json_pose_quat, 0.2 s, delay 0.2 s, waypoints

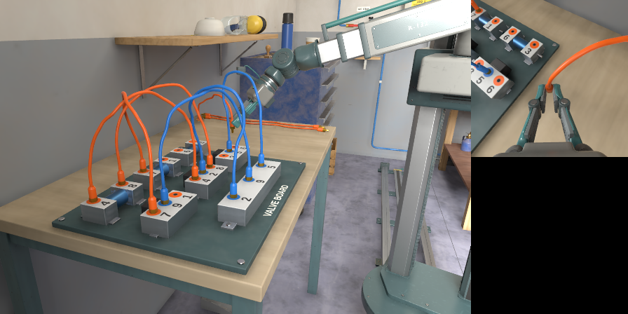R 336 -581 90, 54 -41 -73, -61 -80 0, 12. Base. Camera 1192 42 355, -76 -55 -34, -59 81 0
{"arm": {"position": [0.336, -0.581, 0.090], "rotation": [0.118, 0.881, -0.297, 0.349], "gripper": 0.012}, "base": [0.000, 0.000, 0.000]}

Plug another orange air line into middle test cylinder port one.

{"arm": {"position": [0.434, -0.613, 0.105], "rotation": [0.103, 0.858, -0.193, 0.464], "gripper": 0.000}}
